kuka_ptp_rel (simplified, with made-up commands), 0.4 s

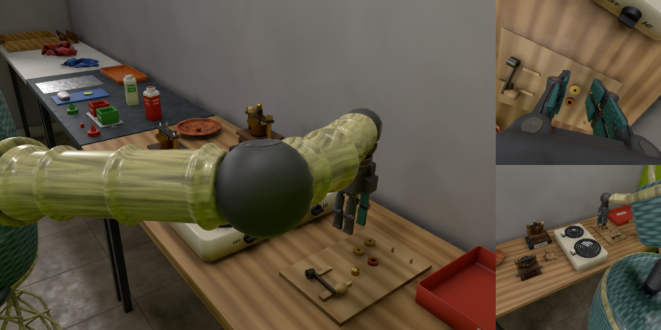R joints 112 63 59 94 100 78 -67, 758 -491 96, 0 1 -100, 100 6 0, 39. Torso joints 630. Base. Camera 22 -1004 667, 57 69 -44, 77 -64 -1

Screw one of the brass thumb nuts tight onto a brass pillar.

PTP_REL {A1 -2.05, A2 0.73, A3 -1.14, A4 -2.13, A5 -0.79, A6 -2.77, A7 -3.07}
